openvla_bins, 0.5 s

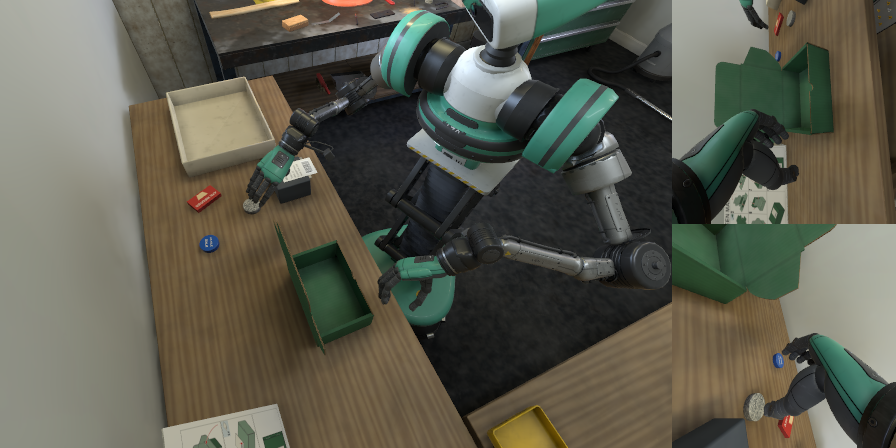R -196 -93 949, -46 52 72, -33 65 -68, 82, tips 15 -2 125, 21 95 126, 4 95 125, -13 96 122, -27 95 107. L 144 169 732, -25 89 37, 91 35 -24, 44, tips 15 -18 124, 21 -76 125, 4 -76 125, -13 -77 121, -27 -79 109. Base. Camera 867, 3 -56 -83

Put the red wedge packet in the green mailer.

105 124 132 118 158 155 217 128 128 128 128 128 128 128 128 128 128 128 128 128 128 128 128 128 128 128 128 128 117 128 128 128 128 128 128 128 128 128 128 128 128 128 128 128 128 128 128
